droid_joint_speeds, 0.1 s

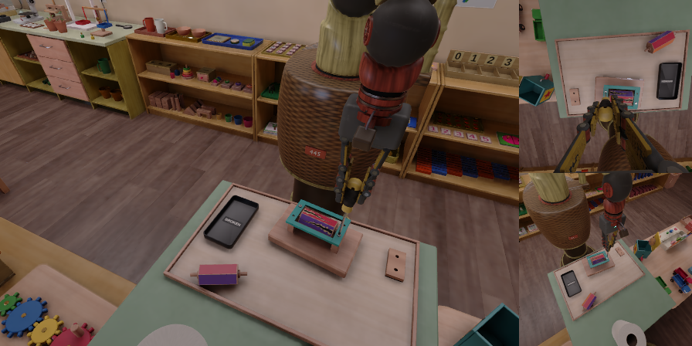R joints -20 3 39 111 -1 27 -162, 427 141 933, 0 -1 -100, 4 -100 1, 24. Torso joints 272. Camera 853 170 1312, -67 -36 -65, -47 88 0

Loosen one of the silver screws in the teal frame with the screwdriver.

[0.01, -0.03, 0.01, 0.01, 0.02, 0.00, 1.78, 0.89, 0.000]
